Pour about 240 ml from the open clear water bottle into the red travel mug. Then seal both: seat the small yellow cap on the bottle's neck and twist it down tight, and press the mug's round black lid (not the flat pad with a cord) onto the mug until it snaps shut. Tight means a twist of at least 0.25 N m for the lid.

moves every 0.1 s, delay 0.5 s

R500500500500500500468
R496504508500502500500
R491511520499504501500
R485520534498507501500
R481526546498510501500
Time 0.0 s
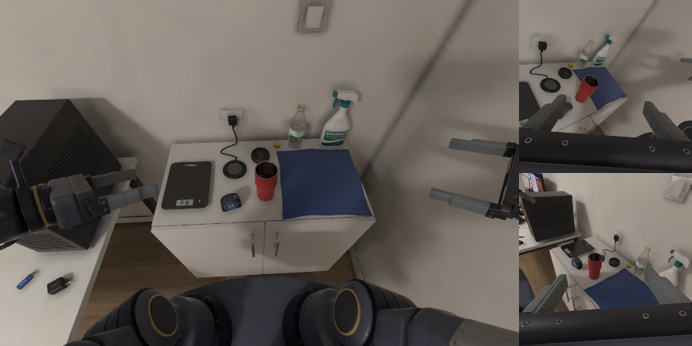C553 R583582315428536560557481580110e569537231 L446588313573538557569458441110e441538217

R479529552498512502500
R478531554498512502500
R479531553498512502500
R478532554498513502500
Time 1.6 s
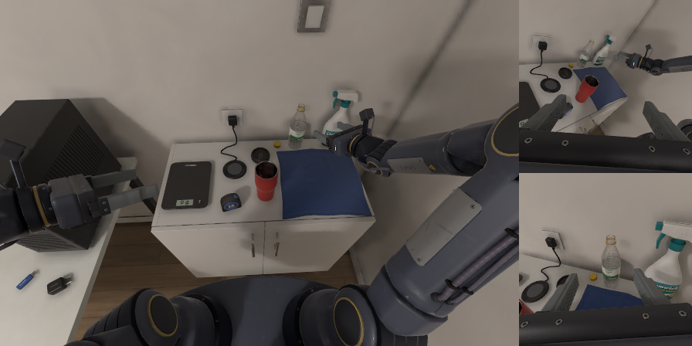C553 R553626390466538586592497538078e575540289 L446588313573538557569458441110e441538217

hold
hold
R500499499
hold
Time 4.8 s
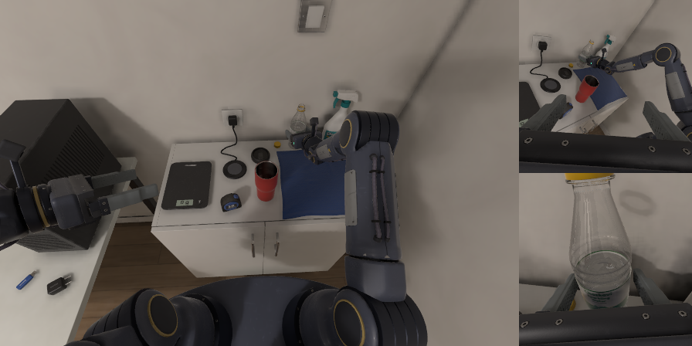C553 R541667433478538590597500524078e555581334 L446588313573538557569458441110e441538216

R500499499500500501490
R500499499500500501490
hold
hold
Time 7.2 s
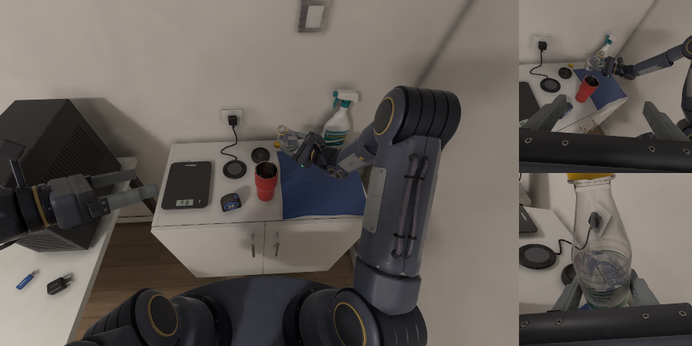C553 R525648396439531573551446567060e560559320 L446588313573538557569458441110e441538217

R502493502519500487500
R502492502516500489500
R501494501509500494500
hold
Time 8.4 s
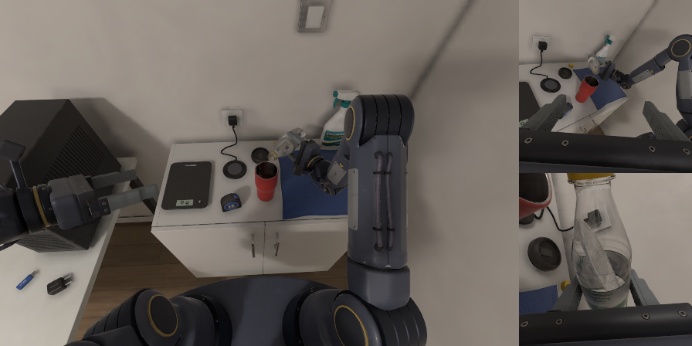C553 R525647397446511583516404523060e551566326 L446588313573538557569458441110e441538217

R500495499503500498500
R500498499
R500497499501500500500
R500497499501500500500
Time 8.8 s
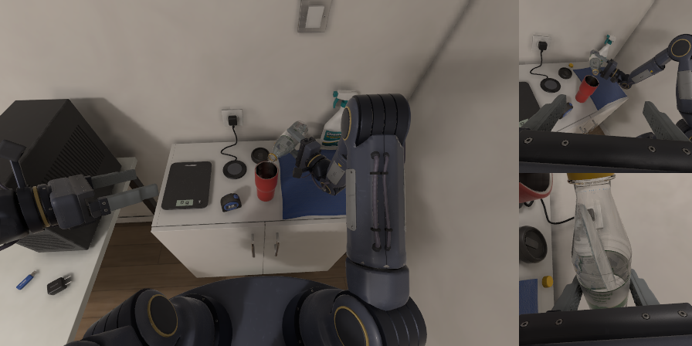C553 R526642397446503584504400505060e549566326 L446588313573538557569457441110e441538217

R500498499501500499500
R500498499501500499500
R500497499
R500497499502500500500
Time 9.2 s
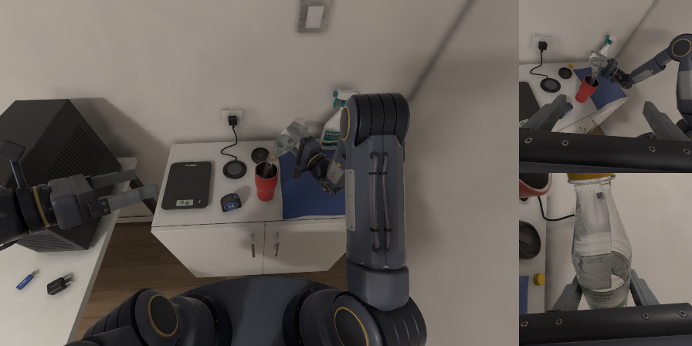C553 R526640397446501584500400501060e549565326 L446588313573538557569457441110e441538217

hold
R501498499501500499500
R501497499501500499500
R500497499
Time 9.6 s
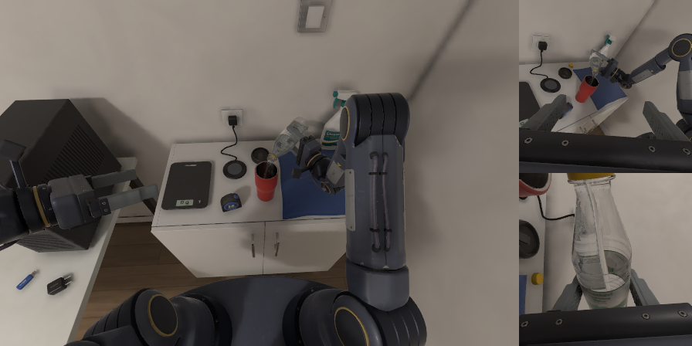C553 R526640397447500584499400500060e548565326 L446588313573538557569457441110e441538217

R499497499501500500500
hold
R500497498502500499500
hold
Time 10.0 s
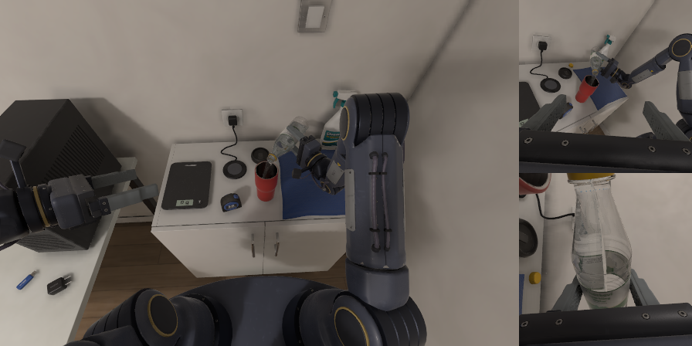C553 R526639397447499585498400498060e548565326 L446588313573538557569457441110e441538217

R500498499
R500498499501500500500
R500497499501500499500
R500498499501500499500
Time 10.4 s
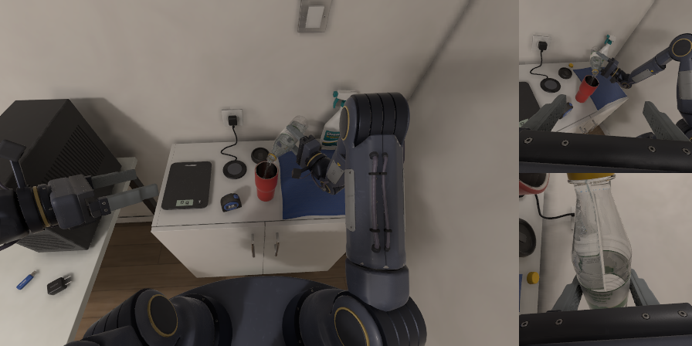C553 R525638397446498584498400497060e548565326 L446588313573538557569457441110e441538217

R500497499
R500497499501500500500
R500497499502500499500
hold
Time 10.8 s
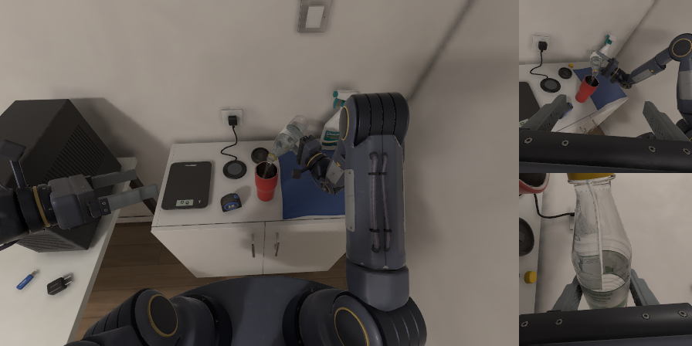C553 R525638397446497584497400495060e548565326 L446588313573538557569457441110e441538217

R500498499
R500497499501500499500
hold
R500497498501500499500
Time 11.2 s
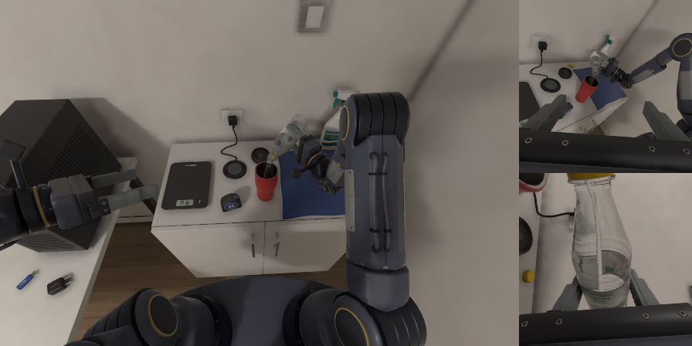C553 R525637397446497584495400493060e548564325 L446588313573538557569457441110e441538217

R500497498502500500500
R501497499502500500500
R501498499
R500497499501500499500
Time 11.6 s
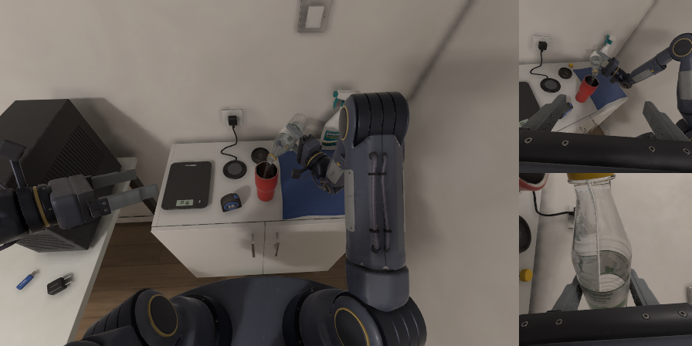C553 R525637397446497584494401492060e548564325 L446588313573538557569457441110e441538217

hold
R500497498501500499500
R500497498502500499500
R500497499
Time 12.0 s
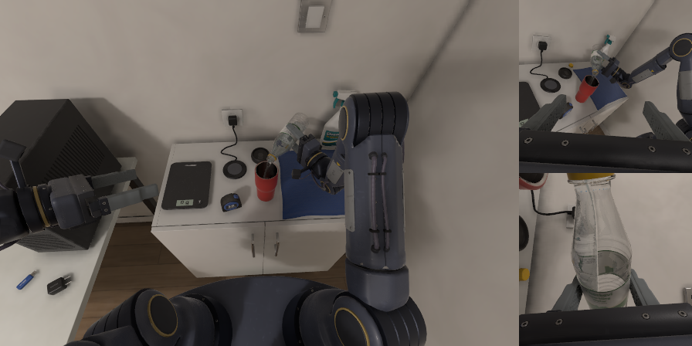C553 R525636397446495584493401490060e548564325 L446588313573538557569457441110e441538217

hold
R501503499498500502500
R502508500494500504500e499503502
R502516501488500508500
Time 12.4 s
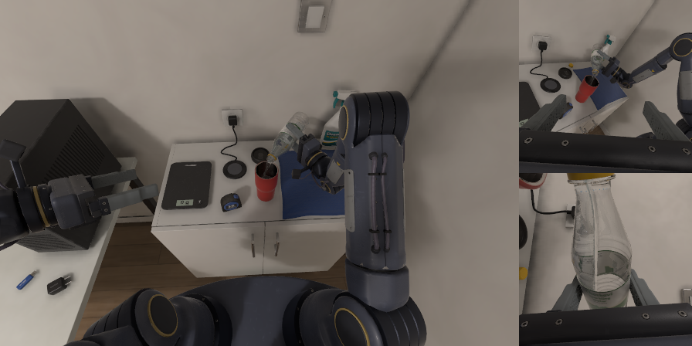C553 R525635396446495584492401488060e547564325 L446588313573538557569457441110e441538217

R501521501483500512500
R500522499481500514500
R499521497479500514500
R498517496479500514500
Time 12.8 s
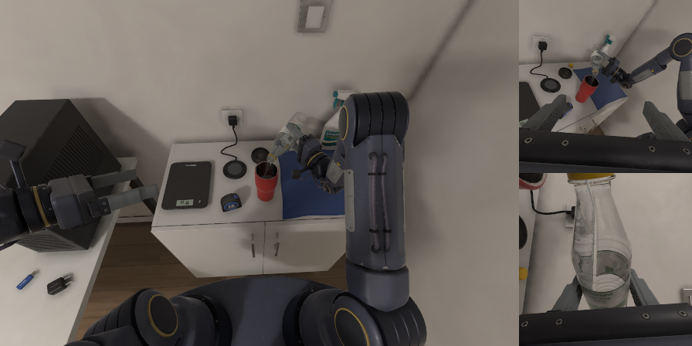C553 R525636397446495584493401490060e548564325 L446588313573538557569457441110e441538217

R498512495479500514500
R498507495479500515500
R499501496480500515500
R499497497479500515500
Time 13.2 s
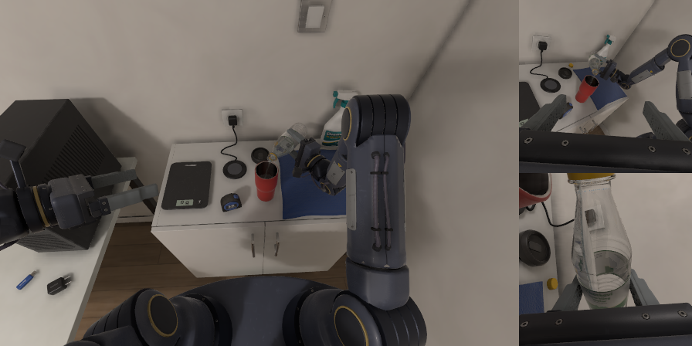C553 R525645397446507584512402515060e550566327 L446588313573538557569457441110e441538217

R500495497479500515500
R504493493479501515500e512488488
R511493487480502515500e514488487
R523496475482503514500e520489486
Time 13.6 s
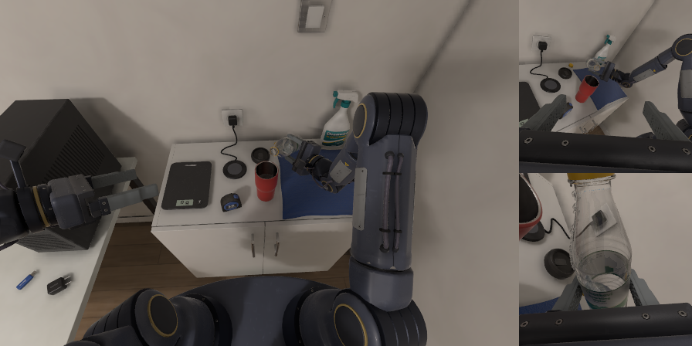C553 R524650395443521580533417545060e554564325 L446588313573538557569457441110e441538217

R535501464485505513500e525491485
R543503456485507513500e528492483
R543503454486507513500e527493482
R544504453487507512500e526496483
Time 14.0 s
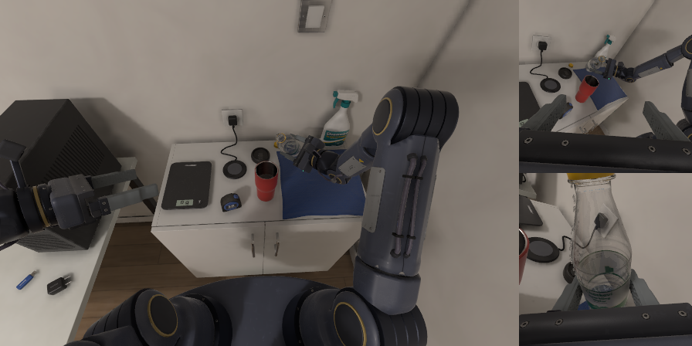C553 R525648393438531572550445567060e560559320 L446588313573538557568457441110e441538217

R544507454487507512500
R536514462489506510500
R526523472492504507500
R514528485496502504500
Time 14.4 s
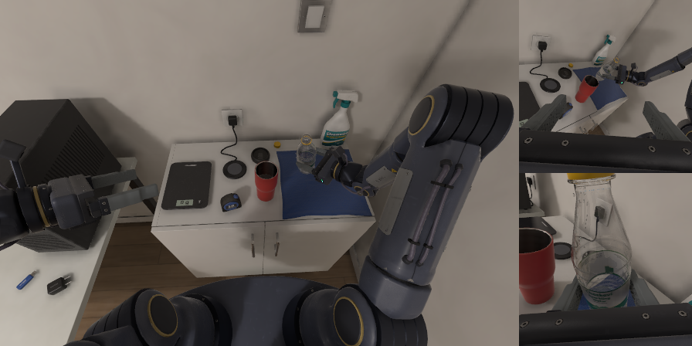C553 R541649378437535569564473572060e570555313 L446588313573538557568457441110e441538217

R504527495
R500521500
R499515499
R500507499
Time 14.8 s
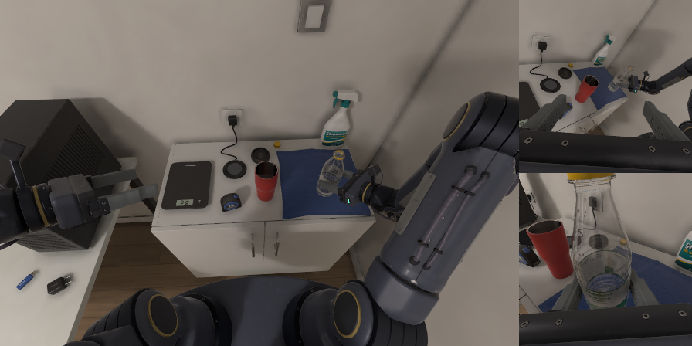C553 R557654360438537569573497568060e580554308 L446588313573538557568458441110e441538217

R500501499
hold
hold
hold
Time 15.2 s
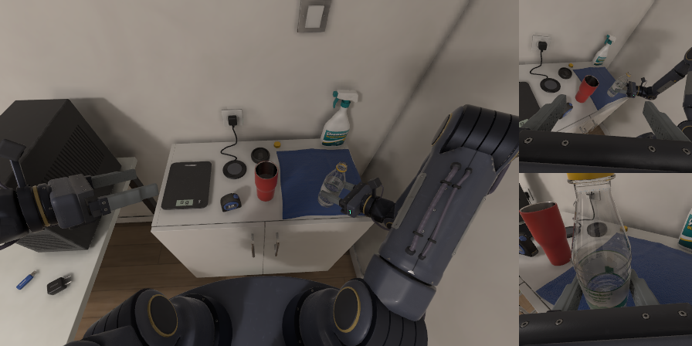C553 R560665357438537569574500567060e585564314 L446588313573538557569458441110e441538217

hold
hold
hold
hold
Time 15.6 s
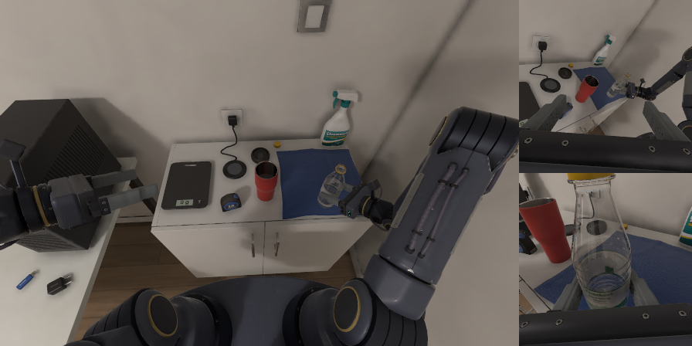C553 R560666357438537569574500567060e586566316 L446588313573538557569458441110e441538217

hold
hold
R500500499500500500518
hold
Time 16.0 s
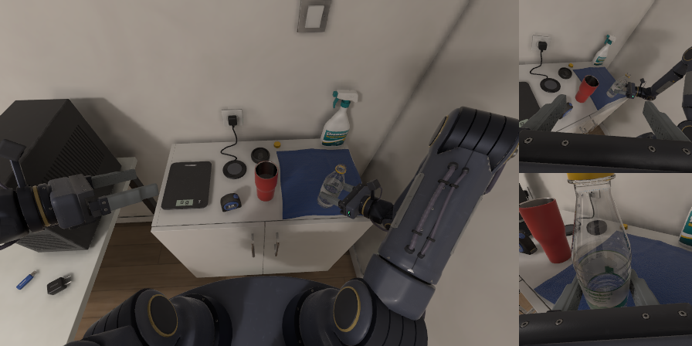C553 R560666357438537569574500567060e586566316 L446588313573538557569458441110e441538217

hold
hold
hold
hold
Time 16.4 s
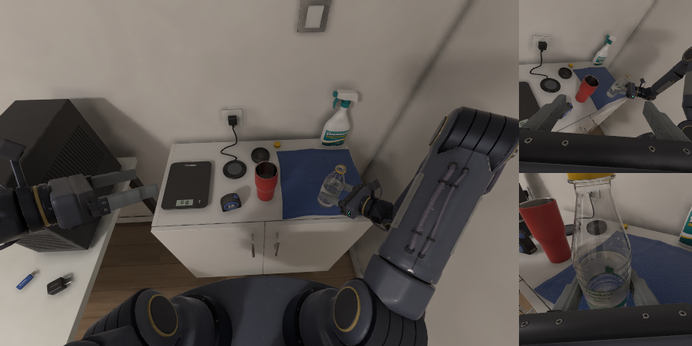C553 R560666357438537569574500567060e586566316 L446588313573538557569458441110e441538217

R503497496
R511491487
R519485478
R525479472e506482480
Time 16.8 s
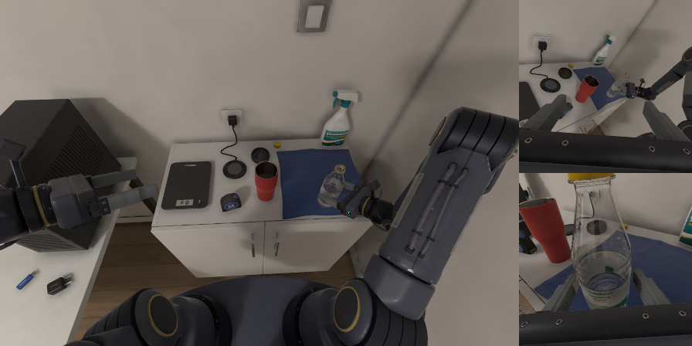C553 R560666357438537569574500567078e586566316 L446588313573538557569458441110e441538217

R526471470
R523461473
R519451479
R512443488499500499500
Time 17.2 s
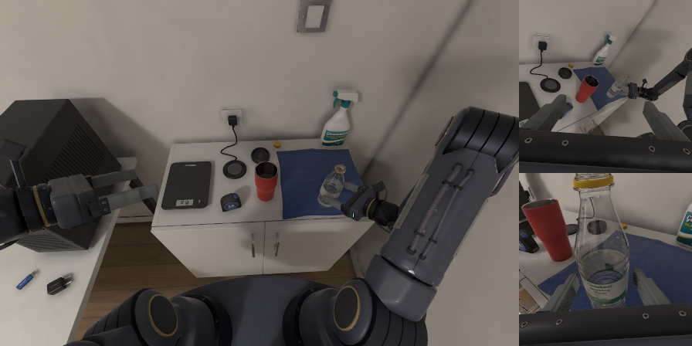C553 R563664354438537569574500567078e587565314 L446588313573538557569457441110e441538217

R502445502497501498476
R487458523496503496500
R475472541494505495500
R469485549493506495500
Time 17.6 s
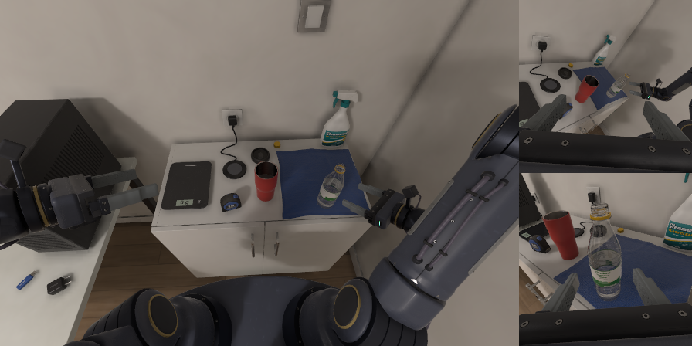C553 R573649342438537569574500567078e588555302 L446588313573538557569458441110e441538217

R466492553493506494500
R465496553493506494500
R465496553493506494500
R465496553493506494500
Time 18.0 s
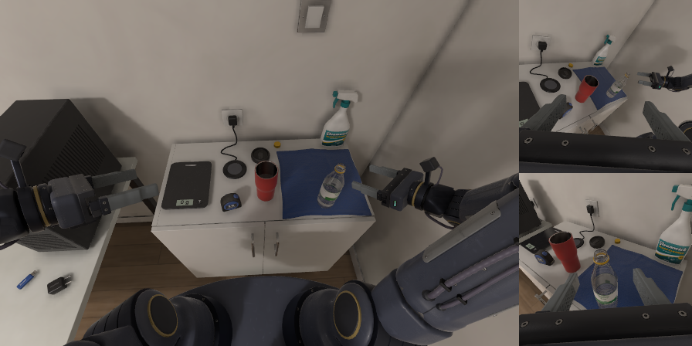C553 R572629347442544569576500565078e579538278 L446588313573538557569458441110e441538217

R464496553493506495500e468504534
R465496552493506495500
R465496551493505495500
R465496552492505495500
